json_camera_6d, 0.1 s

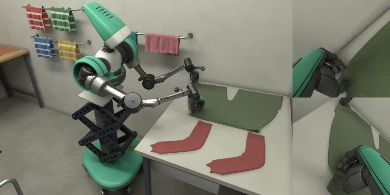R 295 79 1374, 4 86 50, 47 -46 75, 18, tips 16 33 122, 21 65 124, 4 69 124, -12 67 122, -27 69 110. L 371 -112 1697, 5 86 51, -55 45 -71, 27, tips 15 -26 123, 21 -66 124, 4 -70 125, -13 -67 121, -27 -69 109. Base. Camera 976, -4 -87 -50
{"right": {"position": [0.295, 0.079, 1.374], "rotation": [-0.880, -0.210, 0.425, 0.473, -0.460, 0.752], "gripper": 0.018, "thumb": [0.016, 0.033, 0.122], "index": [0.021, 0.065, 0.124], "middle": [0.004, 0.069, 0.124], "ring": [-0.012, 0.067, 0.122], "little": [-0.027, 0.069, 0.110]}, "left": {"position": [0.371, -0.112, 1.697], "rotation": [0.834, 0.247, -0.493, -0.550, 0.447, -0.706], "gripper": 0.027, "thumb": [0.015, -0.026, 0.123], "index": [0.021, -0.066, 0.124], "middle": [0.004, -0.070, 0.125], "ring": [-0.013, -0.067, 0.121], "little": [-0.027, -0.069, 0.109]}, "base": [0.000, 0.000, 0.000]}

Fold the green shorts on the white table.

{"right": {"position": [0.295, 0.082, 1.376], "rotation": [-0.881, -0.213, 0.424, 0.473, -0.461, 0.751], "gripper": 0.000, "thumb": [0.020, 0.065, 0.106], "index": [0.020, 0.047, 0.118], "middle": [0.004, 0.059, 0.121], "ring": [-0.012, 0.065, 0.122], "little": [-0.027, 0.067, 0.109]}, "left": {"position": [0.373, -0.109, 1.698], "rotation": [0.834, 0.250, -0.492, -0.550, 0.450, -0.704], "gripper": 0.017, "thumb": [0.016, -0.039, 0.121], "index": [0.021, -0.061, 0.124], "middle": [0.004, -0.067, 0.124], "ring": [-0.013, -0.064, 0.121], "little": [-0.027, -0.067, 0.109]}, "base": [0.000, 0.000, 0.000]}
